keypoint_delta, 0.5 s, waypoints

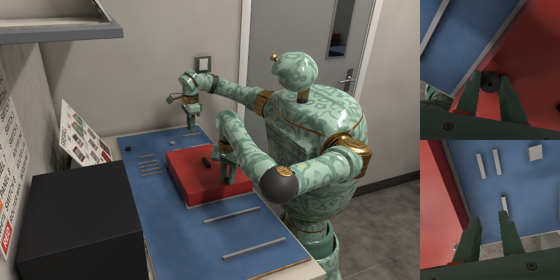R -77 575 1211, 0 100 0, -36 0 93, 24. L 64 617 896, 0 100 0, -71 0 71, 24. Base. Camera 703, 0 46 89, 100 -1 0

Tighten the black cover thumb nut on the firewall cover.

R500500500 L500501501535499487460499512 B500500500
